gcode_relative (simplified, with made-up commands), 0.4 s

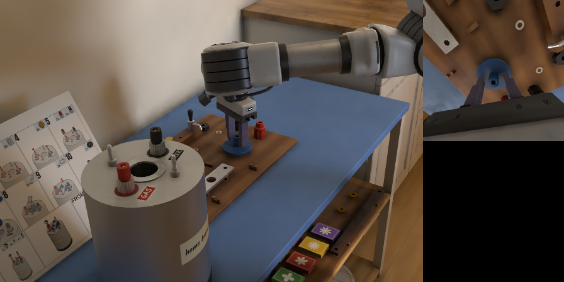R 678 -158 47, -1 0 -100, 85 -53 -1, 42. Base. Camera 215 1001 776, 36 -78 -51, -92 -39 -5

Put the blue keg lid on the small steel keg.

G91 G1 X0.0 Y-0.1 Z-1.4 A0.0 B0.0 C0.0 S33.1
